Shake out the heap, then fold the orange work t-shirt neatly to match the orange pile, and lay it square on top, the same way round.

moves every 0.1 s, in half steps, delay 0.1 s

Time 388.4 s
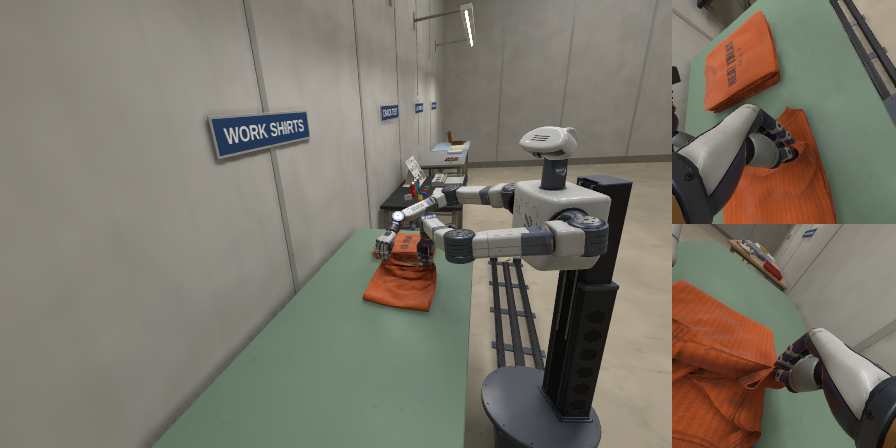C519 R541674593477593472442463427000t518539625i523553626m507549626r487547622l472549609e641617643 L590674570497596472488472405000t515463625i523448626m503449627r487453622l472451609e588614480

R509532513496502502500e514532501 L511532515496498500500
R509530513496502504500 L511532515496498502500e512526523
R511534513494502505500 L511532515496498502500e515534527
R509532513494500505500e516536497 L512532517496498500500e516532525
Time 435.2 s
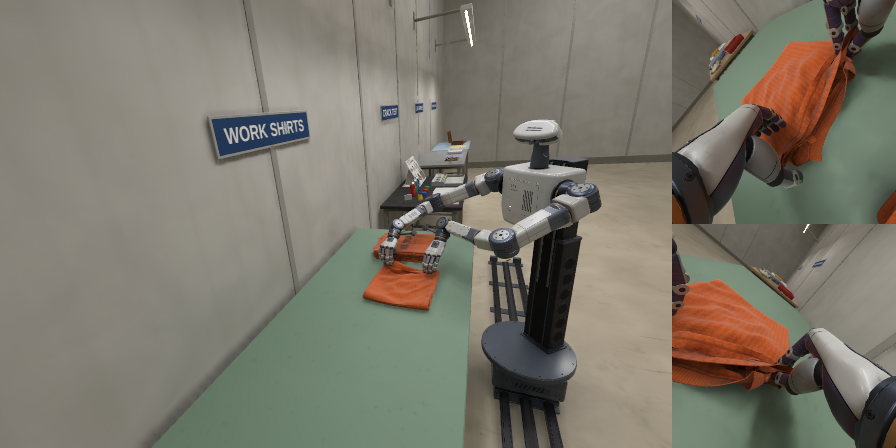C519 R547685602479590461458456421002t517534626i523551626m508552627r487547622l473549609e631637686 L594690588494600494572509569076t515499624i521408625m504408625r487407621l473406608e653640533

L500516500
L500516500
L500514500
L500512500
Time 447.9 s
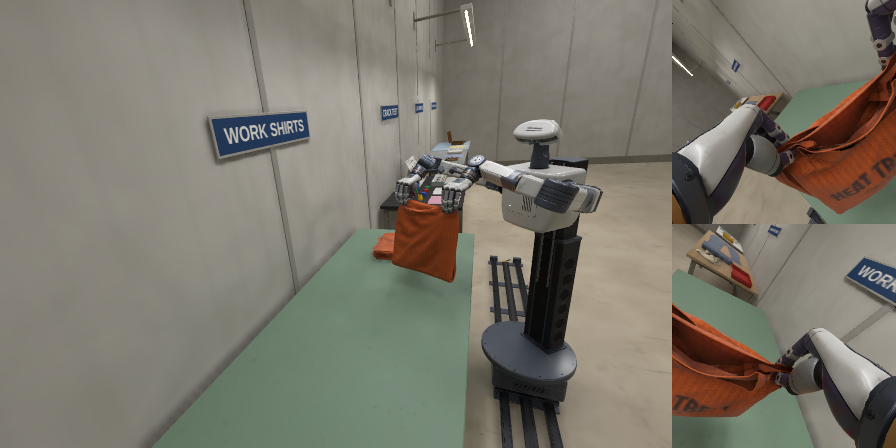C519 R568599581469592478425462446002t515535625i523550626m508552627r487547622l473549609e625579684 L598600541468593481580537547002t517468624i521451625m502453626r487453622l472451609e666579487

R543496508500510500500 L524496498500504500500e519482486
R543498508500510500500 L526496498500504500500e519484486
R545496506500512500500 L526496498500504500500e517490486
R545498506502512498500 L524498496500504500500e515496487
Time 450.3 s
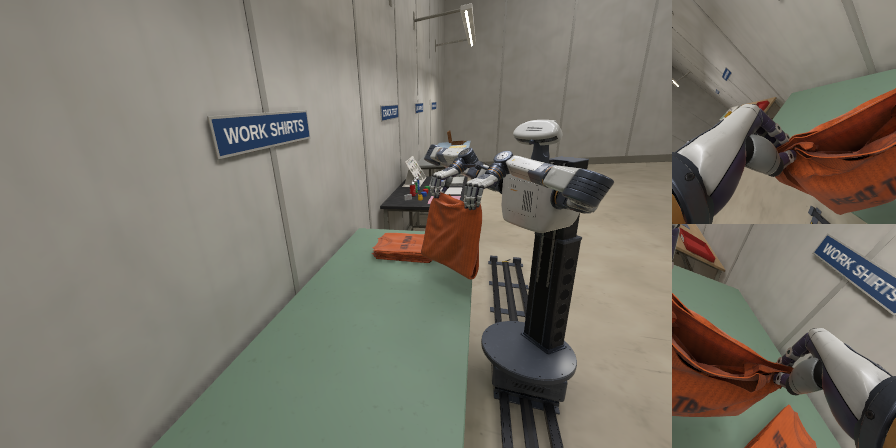C519 R603597587464593489411462473002t515535625i523550626m508552627r487547622l473549609e629567682 L618597539466593485585537538002t517468624i521451625m502453626r487453622l472451609e680573476

hold
hold
hold
hold
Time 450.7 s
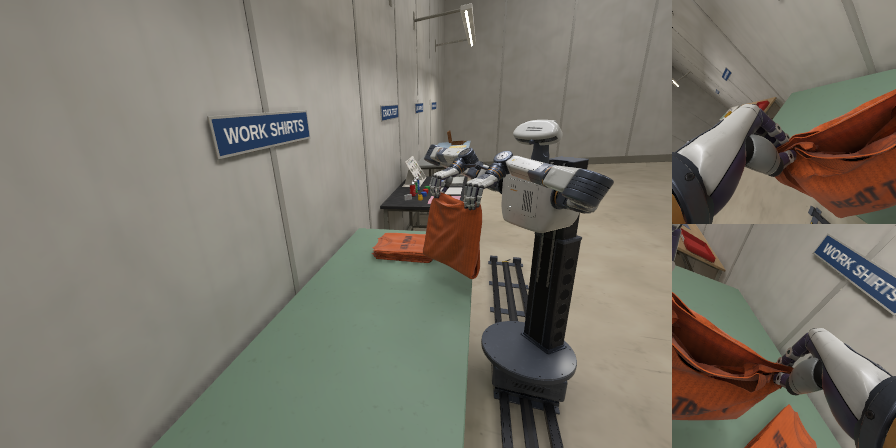C519 R603597587464593489411462473002t515535625i523550626m508552627r487547622l473549609e629567682 L618597539466593485585537538002t517468624i521451625m502453626r487453622l472451609e680573476

hold
hold
hold
hold
hold
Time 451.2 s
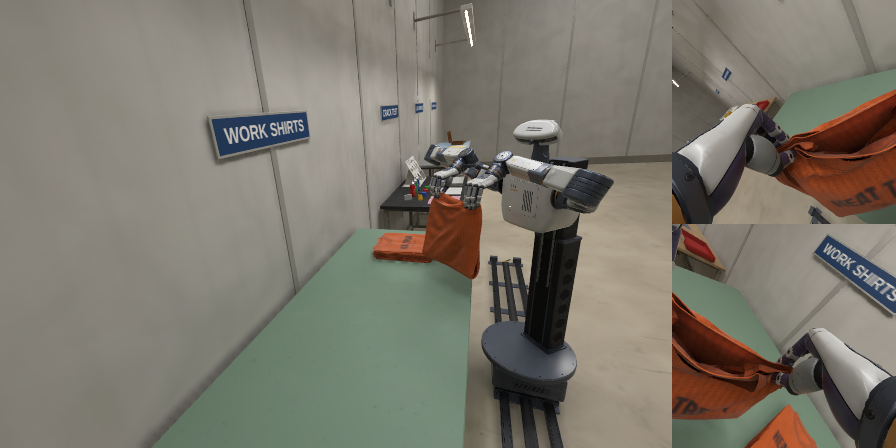C519 R603597587464593489411462473002t515535625i523550626m508552627r487547622l473549609e629567682 L618598539466593485585537538002t517468624i521451625m502453626r487453622l472451609e680573476

hold
hold
hold
hold
hold
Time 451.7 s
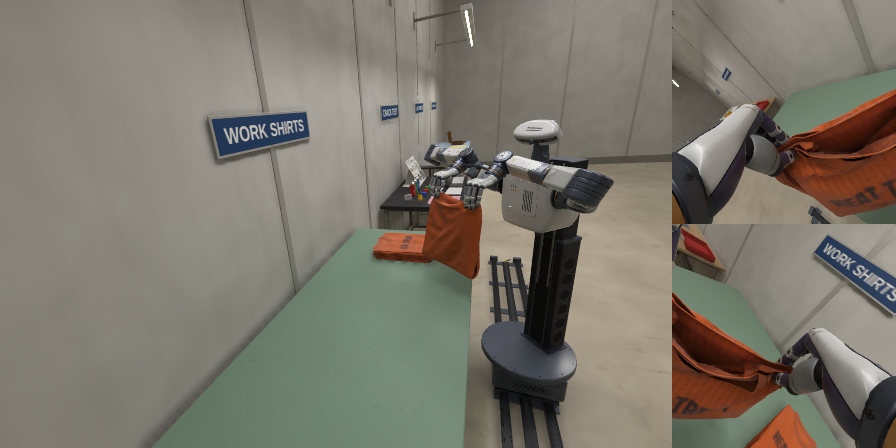C519 R603597587464593489411462473002t515535625i523550626m508552627r487547622l473549609e629567682 L618598539466593485585537538002t517468624i521451625m502453626r487453622l472451609e680573476

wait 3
B500500496
B500500486
B500500473
B500500461
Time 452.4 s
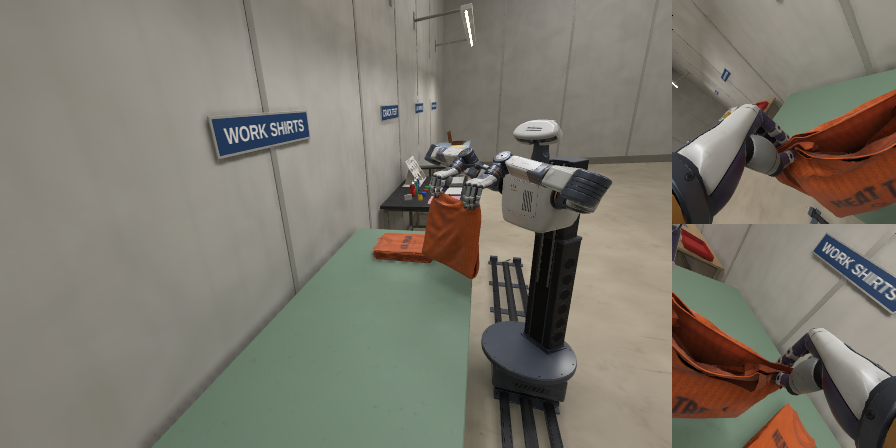C519 R603597592464593491410462476002t514535625i523550626m508552627r487547622l473549609e633567686 L616598543466593486586537534002t517468624i521451625m502453626r487453622l472451609e675573479

B500500451
B500500442
B500500434
B500500429
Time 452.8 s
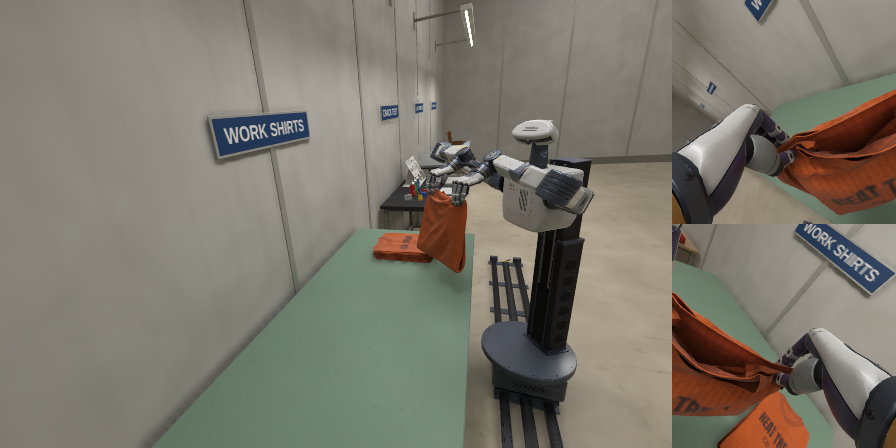C519 R603597611463593496408462490002t514535625i523550626m508553627r487547622l473549609e649567702 L609598560464593491590537522002t518468624i521451625m502453626r487453622l472451609e656573490

L502498500500500502500 B500500424
B500500422
B500500424
L500500500 B500500428
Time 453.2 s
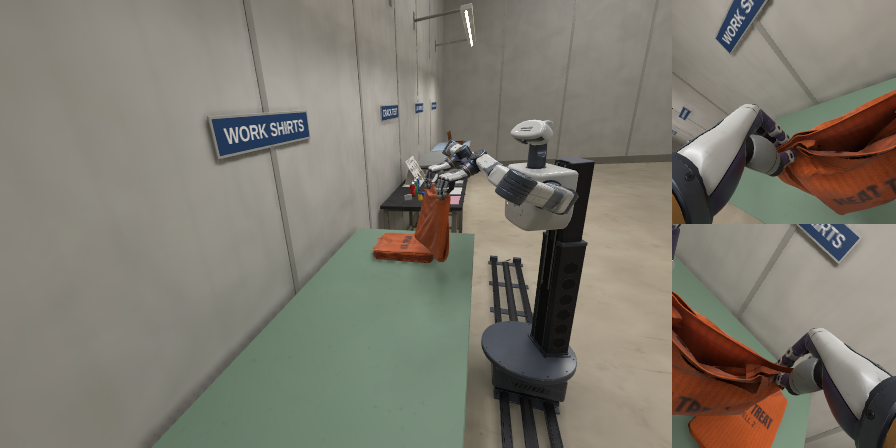C519 R611597643463593505408462513002t513535625i523550626m508553627r487547622l473549609e675567718 L603597593463593501593538498001t518468624i521450625m502453626r487453622l472451609e633573510

Ri496480490 B500500432
B500500439
B500500448
B500500459
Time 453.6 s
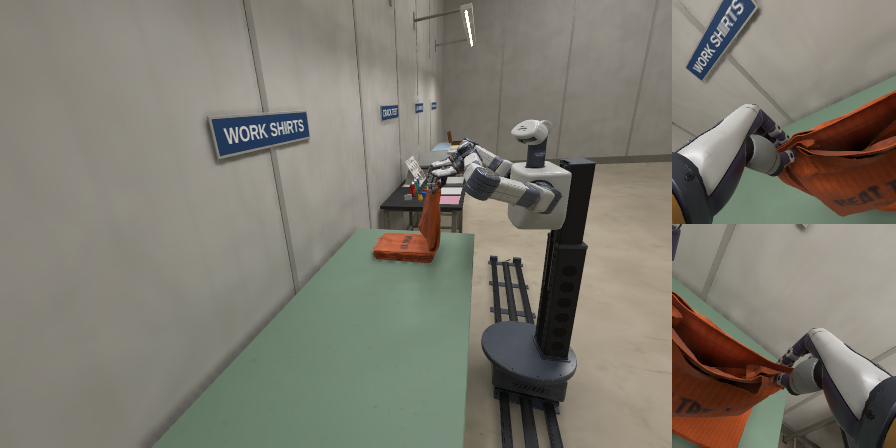C519 R621597665464593512412462530002t512535625i521550626m509553627r487547622l473549609e698567726 L605597617463593508591538481001t519468624i521450625m503453625r487453622l472451609e618573529

B500500470
B500500482
Rt507536483
hold
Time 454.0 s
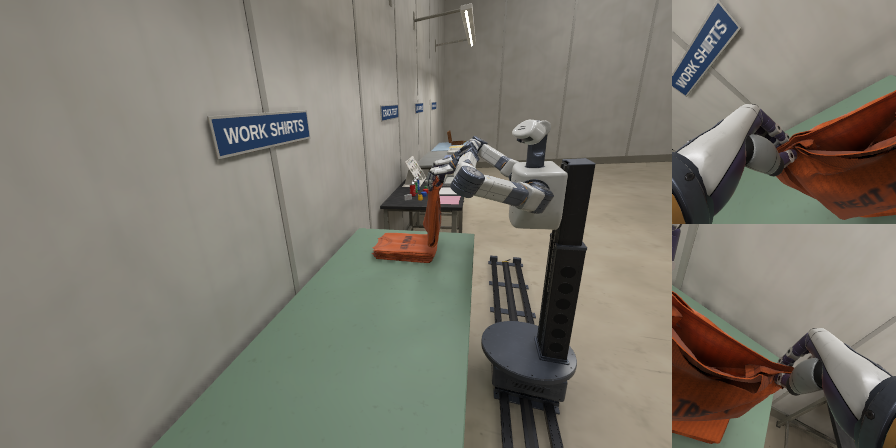C519 R626597671465593514415462536002t512535625i521550626m509553627r487547622l473549609e706567728 L606597625464593510589538475001t519468624i521450625m503453625r487453622l472451609e614573536

hold
hold
hold
hold
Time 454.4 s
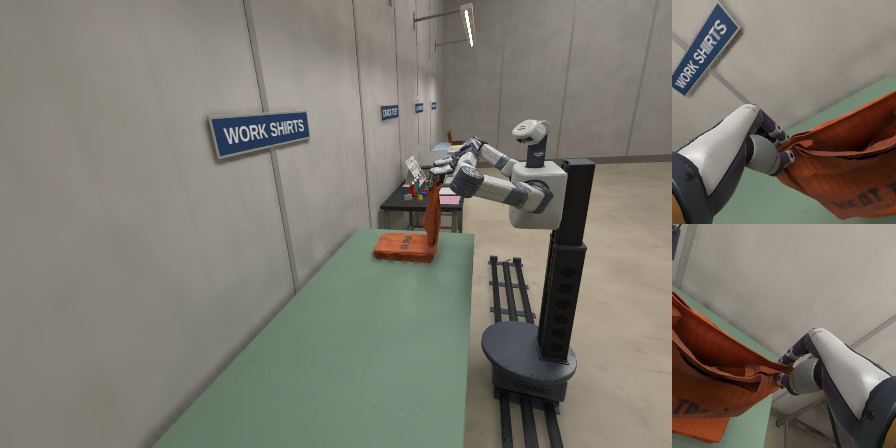C519 R626597671465593514414462536002t512535625i521550626m509553627r487547622l473549609e706567727 L606597624464593510589538475001t519468624i521450625m503453625r487453622l472451609e614573536

hold
hold
hold
hold
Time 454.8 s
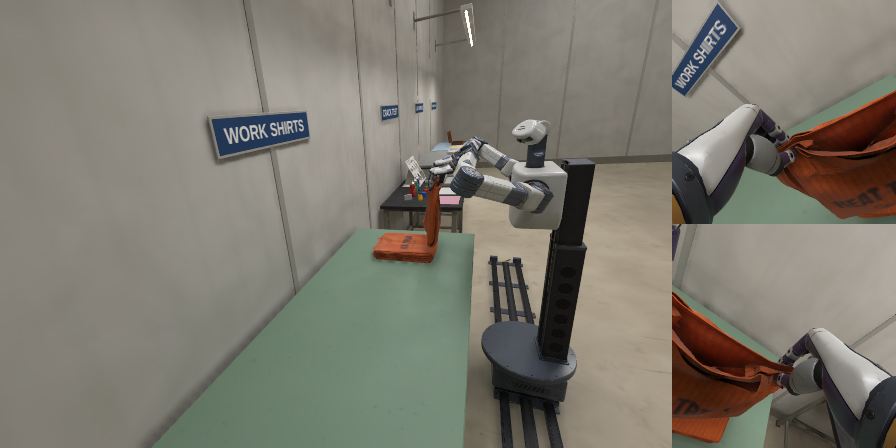C519 R626597671465593514414462536002t512535625i521550626m509553627r487547622l473549609e706567728 L606597624464593510589538475001t519468624i521450625m503453625r487453622l472451609e614573536

hold
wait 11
R504504500 L502504500
R506508497500498500500 L504508498500502500500
R510514495500498498500 L506514497500504498500
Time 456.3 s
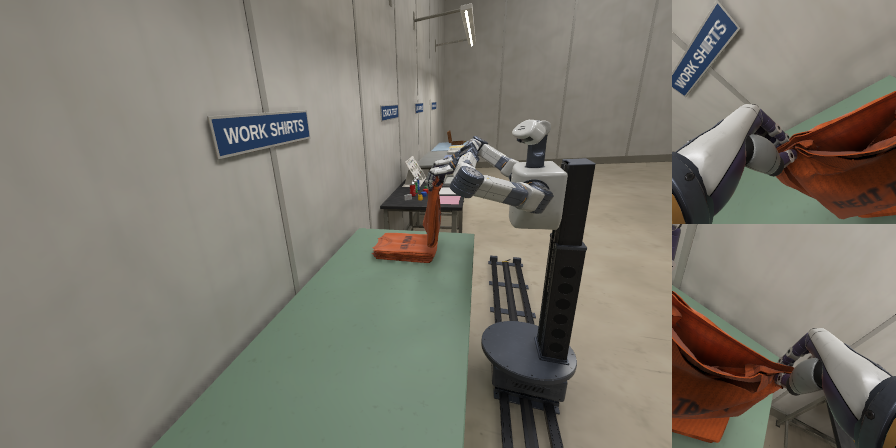C519 R626598671465593514414462535002t512535625i521550626m509553627r487547622l473549609e706567728 L606598624464593510589538475001t519468624i521450625m503453625r487453622l472451609e614573536

R514518495500496498500 L506518495500506498500
R516520495498496498500 L506520495498506498500
R516520495498496498500 L506520495498506498500
R516520495 L508520497500506498500
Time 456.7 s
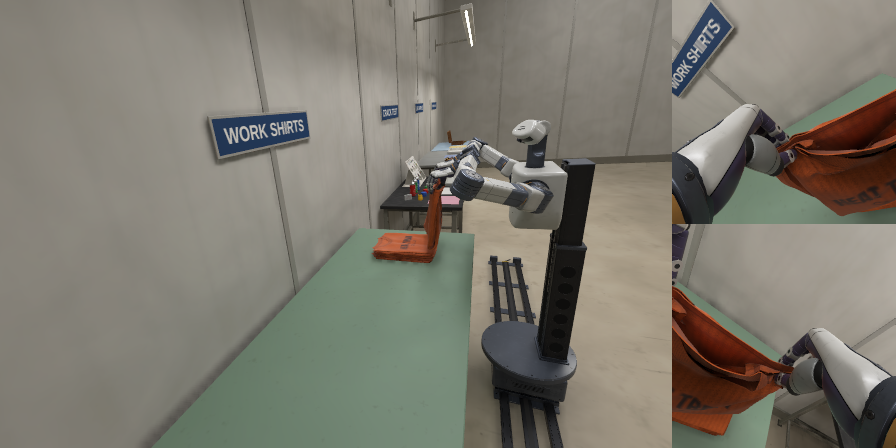C519 R629603669466593512413464533002t512535625i521550626m508553627r487547622l473549609e707569729 L608603623466593511588536470001t519468624i521450625m503453625r487453622l472451609e614575534

R516520495500496498500 L508520495500506498500
R514520495500496496500 L506520495500506498500
R514520495500496496500 L504520496498504498500
R506520499 L500520500498504496500
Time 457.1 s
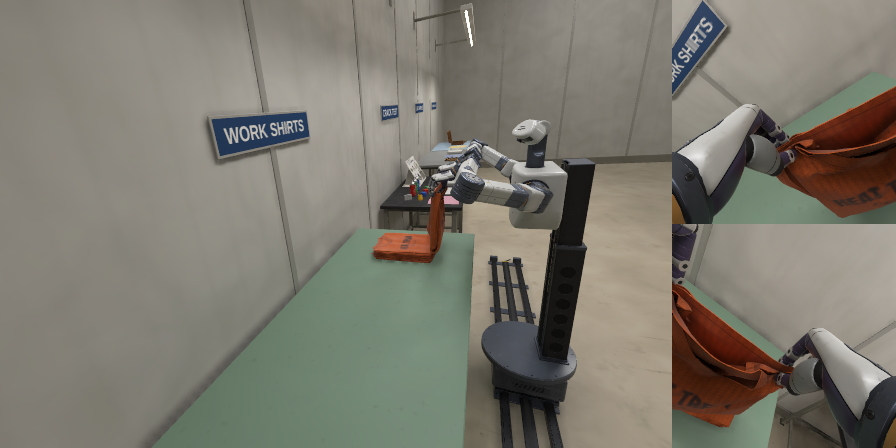C519 R632607668468594511411466531002t512535625i521550626m508553627r487547622l473549609e708571730 L609607622467594512588535467001t519468624i521450625m503453625r487453622l472451609e613578532

R496520502498498496500 L494520503
R486520505497498494500 L486520505499502494500
R483522508 L482522506497500494500
R481522508500498496500 L482522506497500494500
